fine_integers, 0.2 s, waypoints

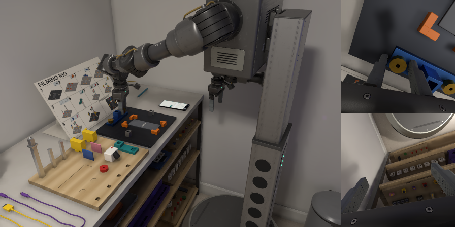R 226 -222 26, 0 0 -100, 0 100 0, 110. L 612 94 42, 1 0 -100, -35 94 0, 37. Base. Camera -258 1043 703, 46 -75 -48, -86 -51 -2
22609,-22183,2606,1,-31414,-6,11000,61177,9441,4247,-5592,30853,-17,3680,0,0,0

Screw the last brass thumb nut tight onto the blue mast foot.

22607,-22168,2613,0,-31415,-3,11000,61202,9542,4288,-2342,31351,27,0,6,2,1
